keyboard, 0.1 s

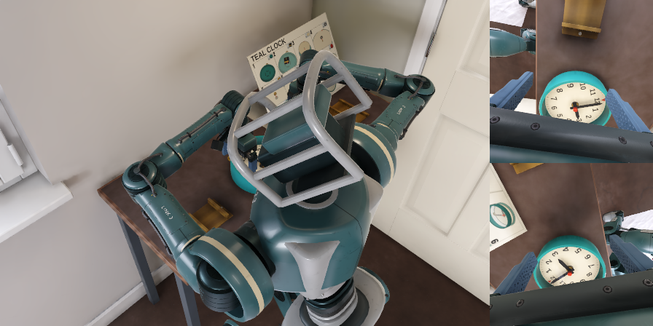R 178 926 1038, 1 100 -1, 64 -1 -77, 110. L -27 927 859, 1 100 -1, -64 2 77, 110. Base. Camera 1093, -1 74 68, 100 1 0

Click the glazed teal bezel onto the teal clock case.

esc
